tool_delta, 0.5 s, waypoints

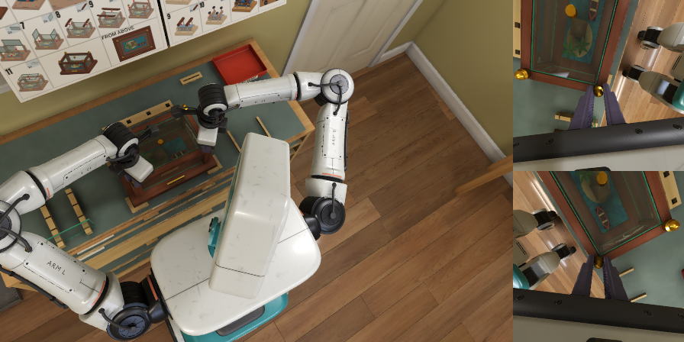R 33 1069 484, 0 100 0, 10 0 99, 18. L -162 1069 363, 0 100 0, 81 0 -59, 18. Base. Camera 1237, 16 92 35, 99 -17 0

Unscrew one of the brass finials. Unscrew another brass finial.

R500500500500499378482 L500500499500500378482 B500500500
